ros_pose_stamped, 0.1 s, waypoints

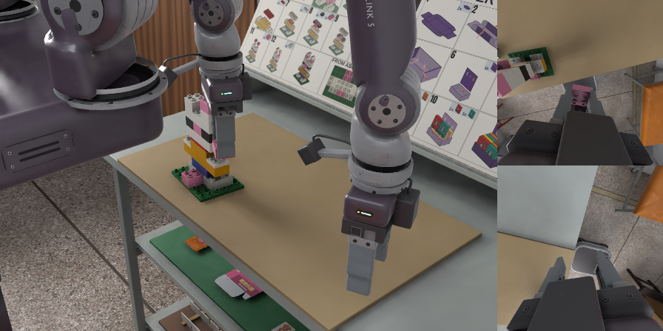R 252 -438 160, -1 1 -100, -90 -44 0, 60. L 287 -93 177, 1 -1 -100, -44 -90 1, 30. Base. Camera -222 -811 639, 53 68 -50, 79 -62 -1
right_pose: {position: {x: 0.2516, y: -0.4379, z: 0.1600}, orientation: {x: -0.848, y: 0.531, z: 0.004, w: 0.001}}
right_gripper: {position: 0.0605}
left_pose: {position: {x: 0.2866, y: -0.0934, z: 0.1768}, orientation: {x: 0.975, y: -0.224, z: 0.004, w: 0.005}}
left_gripper: {position: 0.0305}
base: {forward: 0.0000, left: 0.0000, turn_left: 0.000}

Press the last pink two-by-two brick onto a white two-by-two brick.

right_pose: {position: {x: 0.2517, y: -0.4375, z: 0.1601}, orientation: {x: -0.848, y: 0.531, z: 0.004, w: 0.001}}
left_pose: {position: {x: 0.2987, y: -0.0317, z: 0.2132}, orientation: {x: 0.985, y: -0.171, z: -0.002, w: -0.001}}
left_gripper: {position: 0.0000}
base: {forward: 0.0005, left: 0.0000, turn_left: 0.000}
